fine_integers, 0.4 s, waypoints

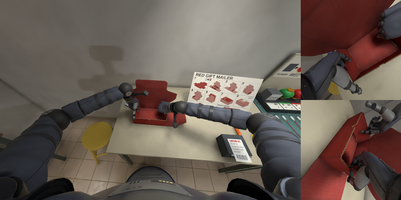R 542 -102 815, 45 -19 -87, 25 97 -8, 0, tips 15 36 106, 20 50 106, 6 45 59, -10 43 56, -22 42 51. L 493 98 863, -48 -1 -88, -87 10 48, 65, tips 15 12 123, 17 -94 126, 7 -42 72, -9 -40 66, -21 -39 60. Base. Head 0 50. Camera 120 -2 1444, 65 0 -76, 0 -100 0
54166,-10176,81514,3094,26297,-1857,0,1535,3575,10558,1985,5010,10571,642,4539,5935,-977,4308,5605,-2180,4178,5097,49264,9762,86309,18354,-20164,-4523,6530,1527,1249,12257,1741,-9377,12650,677,-4186,7230,-947,-4013,6597,-2141,-3870,5979,0,0,0,16,8742

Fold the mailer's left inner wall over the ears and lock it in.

54876,-10421,80934,3071,26268,-1942,0,2062,5621,9344,2317,3450,9385,651,4472,6283,-998,4252,5564,-2116,4095,5124,49185,10560,84324,18484,-20383,-5691,7096,1531,1212,12303,1034,-10267,12315,582,-4455,7590,-948,-4015,6612,-2101,-3877,5913,3,1,2,26,8725
